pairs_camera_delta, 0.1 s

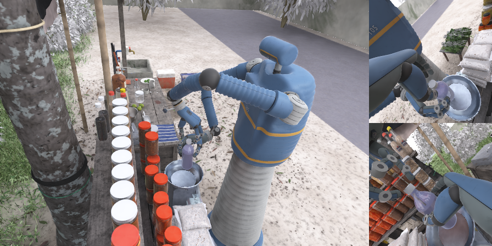R 23 213 1737, -31 71 -63, -95 -22 22, 77, tips 25 21 198, 36 123 199, 7 125 199, -22 123 193. L 32 102 1652, -6 83 55, -92 -25 28, 66, tips 27 -29 198, 42 -121 200, 11 -121 199, -18 -65 106. Camera 1624, 7 -83 -55

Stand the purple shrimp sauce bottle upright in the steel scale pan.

R: position x=+0 y=+0 z=-1 grip=-15 thumb thumb_x=+4 thumb_y=+32 thumb_z=-4 index index_x=+1 index_y=-16 index_z=-2 middle middle_x=+1 middle_y=-9 middle_z=-2 ring ring_x=+1 ring_y=-5 ring_z=-1 | L: position x=+8 y=-31 z=-21 rotation rx=+0.0 ry=+0.1 rz=-0.1 grip=+6 thumb thumb_x=+0 thumb_y=+3 thumb_z=+0 index index_x=+0 index_y=-3 index_z=+0 middle middle_x=+0 middle_y=-3 middle_z=+0 ring ring_x=+0 ring_y=+0 ring_z=+0
